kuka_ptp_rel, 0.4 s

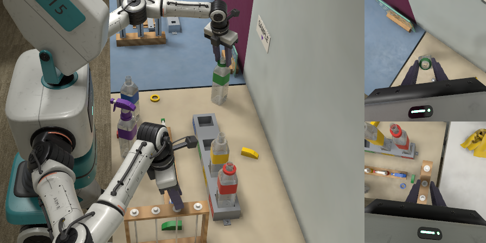R joints 126 74 -103 131 100 -92 57, 371 -292 266, 24 0 -97, 0 -100 0, 32. L joints 104 37 -108 51 93 -82 55, 647 411 211, 18 17 -97, 67 -74 0, 43. Torso joints 294. Base. Camera 268 -1012 1241, 11 72 -68, 99 -13 2

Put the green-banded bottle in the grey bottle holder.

R: PTP_REL {A1 0.03, A2 0.07, A3 0.00, A4 0.06, A5 0.00, A6 -0.01, A7 -0.01}
L: PTP_REL {A1 0.04, A2 0.06, A3 0.01, A4 0.15, A5 -0.04, A6 -0.01, A7 0.08}
L: GRIP(75.7)
